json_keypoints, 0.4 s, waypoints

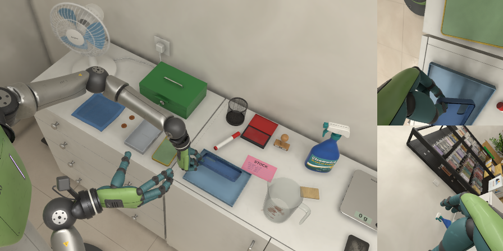R 476 -29 506, 56 83 -6, 83 -55 9, 96, tips 15 -12 123, 21 106 124, 4 106 125, -13 107 122, -28 104 102. L 658 232 71, 80 5 -60, 53 41 74, 0, tips 15 -40 123, 17 -53 124, 6 -45 63, -10 -43 56, -22 -41 51. Camera 506 -490 1270, 8 60 -80, 100 -9 3
{"right": {"points": [408.9, -128.1, 512.5, 427.6, 3.3, 500.5, 523.9, -60.7, 510.6], "thumb": [14.9, -12.0, 123.1], "index": [21.1, 105.6, 124.2], "middle": [3.9, 106.3, 125.3], "ring": [-12.6, 106.7, 121.6], "little": [-28.2, 104.3, 102.2]}, "left": {"points": [561.6, 226.2, 142.5, 663.0, 236.6, 78.3, 652.4, 228.4, 63.4], "thumb": [15.4, -40.3, 122.8], "index": [16.5, -53.4, 124.2], "middle": [6.5, -45.1, 62.8], "ring": [-9.9, -43.1, 55.7], "little": [-21.8, -41.4, 51.1]}}

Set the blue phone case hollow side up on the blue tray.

{"right": {"points": [408.9, -128.1, 512.5, 427.5, 3.4, 500.4, 523.8, -60.6, 510.6]}, "left": {"points": [564.8, 224.6, 112.1, 665.1, 236.4, 46.6, 654.4, 228.3, 31.8], "thumb": [17.1, -52.4, 118.5], "index": [19.3, -38.7, 117.9], "middle": [6.4, -44.0, 63.9], "ring": [-10.0, -42.5, 55.9], "little": [-21.0, -40.6, 51.2]}}
